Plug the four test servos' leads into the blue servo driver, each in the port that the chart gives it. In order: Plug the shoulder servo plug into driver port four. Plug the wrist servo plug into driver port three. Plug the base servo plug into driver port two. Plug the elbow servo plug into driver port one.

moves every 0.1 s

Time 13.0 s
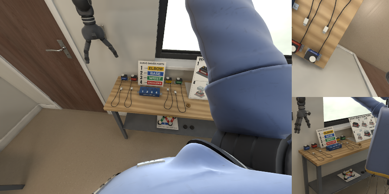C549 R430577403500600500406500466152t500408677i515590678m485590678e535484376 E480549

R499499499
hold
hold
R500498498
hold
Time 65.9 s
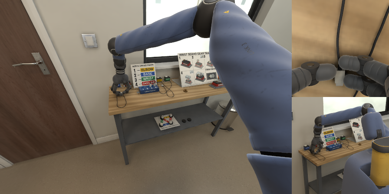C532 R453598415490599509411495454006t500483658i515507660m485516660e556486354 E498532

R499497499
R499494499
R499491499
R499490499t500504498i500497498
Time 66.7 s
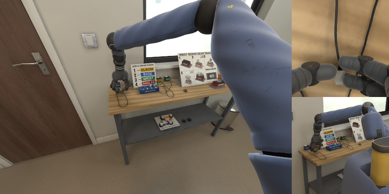C532 R453591415490599509411495455005t500483658i515507660m485515661e555483352 E498532

R499493499i500495498
Rt500506497
Ri500495497m500495497
Rm500494497
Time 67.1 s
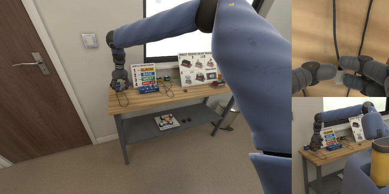C532 R453590415490599509411495455005t500483659i515507661m485515661e555482352 E498532

R500498499i500494497
R500494498t500507497e497496498
R500486498
R501474498501499500500
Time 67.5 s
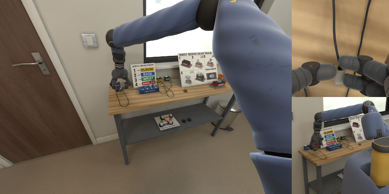C532 R453587415490599509411495454004t500484659i515506661m485515661e555480350 E498532

R503464498501498500500i500494496
R506453499503494499500m500493497
R510447500506490498500e504469476
R513447502510483497500e509466472
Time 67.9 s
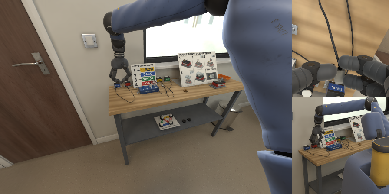C533 R456568415490599513415498447004t500484659i515506661m485515661e558469342 E498532

R515452503513477496500e514468471
R516461504516473494500e517471471
R516466505518470492500e519473472
R517471505519470490500e518475472
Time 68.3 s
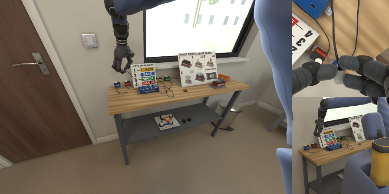C532 R463550418489594531444520420004t500484659i515506661m485515661e565455329 E498532

R517475506520470488500e518477472
R518479506521470486500e516479473
R519482507521470483500e515481474
R519486507521471481500e517488480
